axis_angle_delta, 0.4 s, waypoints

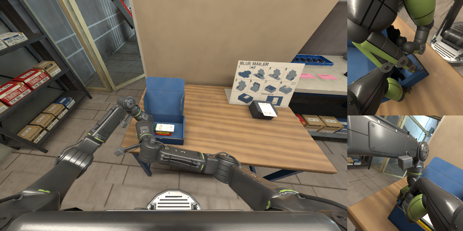R 422 175 103, 35 29 -89, 89 19 41, 0, tips 21 44 80, 17 47 124, 6 43 75, -10 40 66, -23 39 59. L 488 173 27, 8 25 -97, 8 96 25, 0, tips 16 -33 124, 17 -52 121, 6 -45 63, -10 -44 56, -22 -42 51. Base. Head 0 50. Camera 99 1 624, 64 0 -77, 0 -100 0

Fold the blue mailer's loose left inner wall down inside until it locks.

right position: 0.8 0.2 -0.7; thumb: 0.0 0.0 0.0; index: 0.0 0.0 0.0; middle: 0.0 0.0 0.0; ring: 0.0 0.0 0.0; little: 0.0 0.0 0.0
left position: -0.1 0.2 -0.4; rotation: -0.41 0.82 0.40 0.9; gripper: 0.0; thumb: 0.2 -2.1 -0.8; index: 0.1 0.6 -0.3; middle: 0.0 0.0 0.0; ring: 0.0 0.1 -0.1; little: 0.1 0.0 0.1
base: 0.0 0.0 0.0
